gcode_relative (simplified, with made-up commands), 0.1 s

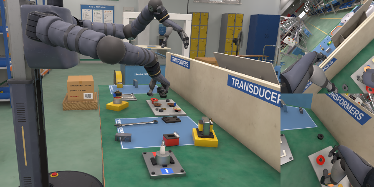R 528 -8 42, -14 7 -99, 74 67 -6, 28, tips 16 17 107, 16 76 108, 6 44 74, -10 40 66, -21 39 59. L 617 89 283, 0 0 -100, -100 0 0, 96, tips 15 12 123, 21 -106 124, 4 -106 125, -13 -107 122, -28 -104 102. Base. Camera 463 -1218 358, -1 97 -24, 100 2 2

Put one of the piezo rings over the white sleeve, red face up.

T1 G91 G1 X-0.2 Y4.8 Z-0.2 A0.0 B0.0 C0.0 S27.7
